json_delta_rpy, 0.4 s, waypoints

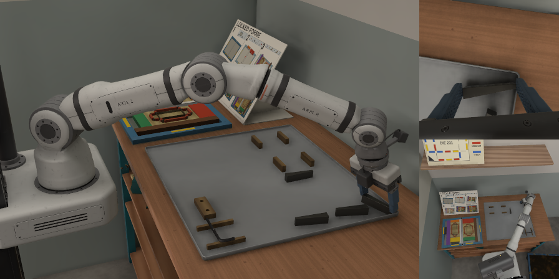R 745 -399 31, 33 7 -94, 18 -98 -1, 80. Base. Camera -35 -1199 692, 35 83 -43, 92 -39 -1

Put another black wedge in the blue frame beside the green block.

{"arm": {"position": {"x": -2.5, "y": 4.6, "z": 33.2}, "grip": 0.65}}
